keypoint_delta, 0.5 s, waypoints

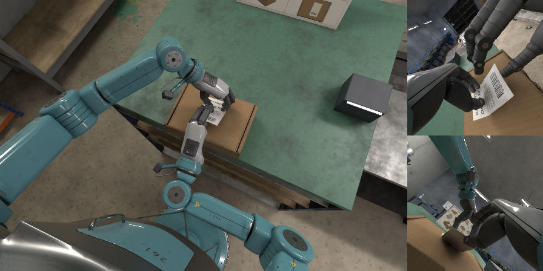R -42 559 251, 32 53 79, 20 -85 49, 36, tips 15 21 125, 21 72 126, 4 71 125. L -10 612 311, 3 100 -7, -98 4 18, 25, tips 14 -27 124, 21 -67 125, 4 -67 125. Base. Camera 707, -8 94 33, 100 8 0

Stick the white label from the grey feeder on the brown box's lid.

R576460463469530469461552484t500503499i500500500m500500500 L499505501495501501503501499t499502501i500500500m500498501 B500500500
